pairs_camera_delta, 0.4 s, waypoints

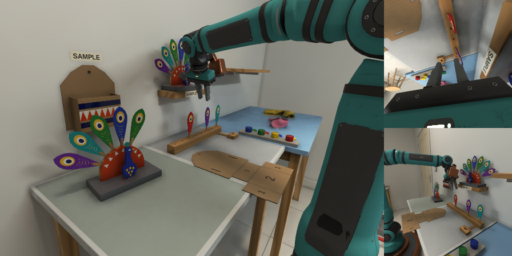R 52 -136 870, 17 77 62, -77 -29 57, 30. Camera 1150, 4 -96 -29

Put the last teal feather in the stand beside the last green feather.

position x=+91 y=-10 z=+138 rotation rx=+6.9 ry=-0.9 rz=-3.0
